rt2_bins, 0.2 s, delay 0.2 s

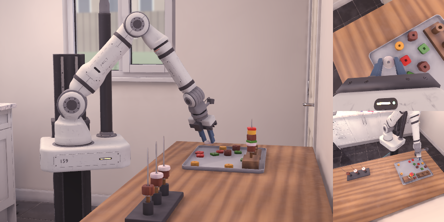R 45 575 55, -30 39 -87, 80 60 0, 34. Base. Camera 1973 -102 432, -96 25 -12, 25 97 0

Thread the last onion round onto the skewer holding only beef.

0 157 109 142 128 128 117 181 128 128 128
